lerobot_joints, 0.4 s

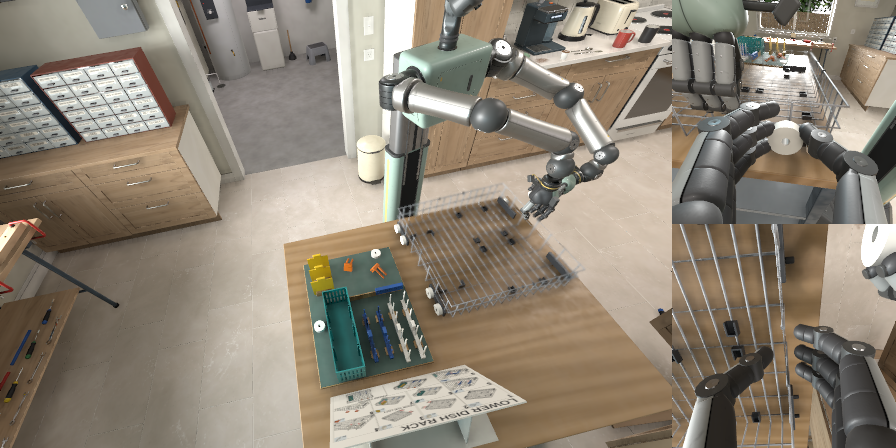R joints 97 -13 -122 61 -63 22 90, 564 88 99, 0 -1 -100, 23 97 -1, 21, tips 0 -20 145, 23 19 146, 0 18 147, -23 19 147. L joints 57 47 -82 61 -67 69 87, 494 190 112, -19 -97 -16, -98 19 0, 24, tips 0 25 145, 23 -13 145, 0 -17 146, -23 -19 147. Torso joints 837. Base. Camera 965 -869 1014, -62 23 -75, 45 89 -10
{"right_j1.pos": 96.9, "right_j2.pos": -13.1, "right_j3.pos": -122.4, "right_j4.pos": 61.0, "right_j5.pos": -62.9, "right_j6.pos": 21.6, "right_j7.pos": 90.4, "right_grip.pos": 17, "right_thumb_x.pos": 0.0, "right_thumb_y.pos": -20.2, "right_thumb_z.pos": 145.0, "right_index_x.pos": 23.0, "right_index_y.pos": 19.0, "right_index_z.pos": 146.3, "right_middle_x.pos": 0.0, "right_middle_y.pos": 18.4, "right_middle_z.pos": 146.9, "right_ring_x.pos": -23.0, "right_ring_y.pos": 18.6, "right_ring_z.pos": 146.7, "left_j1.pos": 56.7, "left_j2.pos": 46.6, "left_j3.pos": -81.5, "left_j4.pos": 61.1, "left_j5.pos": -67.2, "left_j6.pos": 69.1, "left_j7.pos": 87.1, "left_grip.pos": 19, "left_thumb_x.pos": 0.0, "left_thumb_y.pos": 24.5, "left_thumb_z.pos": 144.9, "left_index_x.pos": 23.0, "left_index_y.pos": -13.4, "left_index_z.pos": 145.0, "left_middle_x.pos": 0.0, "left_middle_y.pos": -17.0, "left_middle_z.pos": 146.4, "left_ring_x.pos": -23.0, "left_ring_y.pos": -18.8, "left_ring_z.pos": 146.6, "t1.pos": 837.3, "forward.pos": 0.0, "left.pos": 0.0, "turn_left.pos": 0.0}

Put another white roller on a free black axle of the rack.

{"right_j1.pos": 96.9, "right_j2.pos": -13.0, "right_j3.pos": -122.4, "right_j4.pos": 61.0, "right_j5.pos": -62.9, "right_j6.pos": 21.5, "right_j7.pos": 90.5, "right_grip.pos": 12, "right_thumb_x.pos": 0.0, "right_thumb_y.pos": -16.7, "right_thumb_z.pos": 145.0, "right_index_x.pos": 23.0, "right_index_y.pos": 16.5, "right_index_z.pos": 146.3, "right_middle_x.pos": 0.0, "right_middle_y.pos": 14.4, "right_middle_z.pos": 146.9, "right_ring_x.pos": -23.0, "right_ring_y.pos": 15.1, "right_ring_z.pos": 146.7, "left_j1.pos": 56.7, "left_j2.pos": 46.6, "left_j3.pos": -81.5, "left_j4.pos": 61.1, "left_j5.pos": -67.2, "left_j6.pos": 69.1, "left_j7.pos": 87.1, "left_grip.pos": 7, "left_thumb_x.pos": 0.0, "left_thumb_y.pos": 19.0, "left_thumb_z.pos": 143.4, "left_index_x.pos": 23.0, "left_index_y.pos": -14.5, "left_index_z.pos": 145.0, "left_middle_x.pos": 0.0, "left_middle_y.pos": -14.0, "left_middle_z.pos": 145.4, "left_ring_x.pos": -23.0, "left_ring_y.pos": -11.7, "left_ring_z.pos": 144.5, "t1.pos": 837.4, "forward.pos": 0.1, "left.pos": 0.1, "turn_left.pos": 0.0}
